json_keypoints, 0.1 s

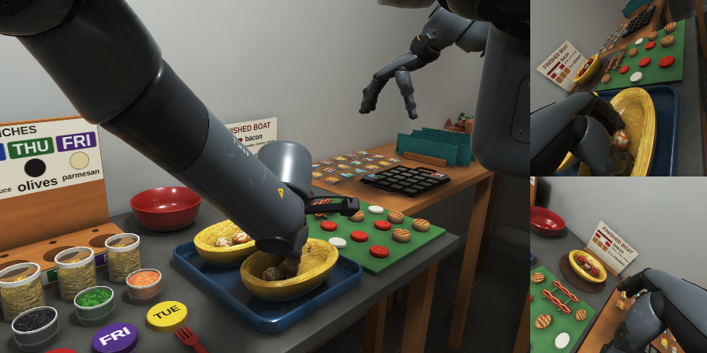R 449 -347 256, 0 0 -100, 100 0 0, 96, tips 17 -13 122, 29 106 123, 6 107 125, -18 107 121. L 386 61 49, 2 -1 -100, -65 76 -2, 38, tips 17 -20 124, 26 -74 125, 6 -74 124, -13 -40 66. Base. Camera 16 506 392, 66 -68 -31, -72 -70 1
{"right": {"points": [448.9, -347.0, 375.6, 390.8, -346.9, 255.6, 506.8, -346.9, 255.6], "thumb": [16.8, -12.7, 121.9], "index": [29.1, 106.0, 123.5], "middle": [5.6, 107.0, 124.6], "ring": [-18.0, 106.8, 121.1]}, "left": {"points": [383.7, 62.2, 169.1, 367.3, 82.8, 48.5, 404.8, 38.6, 49.8], "thumb": [16.9, -19.5, 123.8], "index": [26.0, -74.3, 125.2], "middle": [5.6, -73.8, 124.5], "ring": [-13.1, -40.0, 66.3]}, "base": [0.0, 0.0, 0.000]}

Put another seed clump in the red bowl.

{"right": {"points": [449.4, -346.8, 375.5, 391.3, -346.8, 255.6, 507.3, -346.7, 255.5]}, "left": {"points": [384.0, 63.0, 167.3, 371.0, 79.2, 46.8, 401.5, 43.4, 47.9], "thumb": [16.9, -24.4, 122.9], "index": [25.0, -67.5, 124.2], "middle": [5.6, -68.7, 124.5], "ring": [-13.3, -40.2, 66.0]}, "base": [0.1, 0.0, 0.000]}
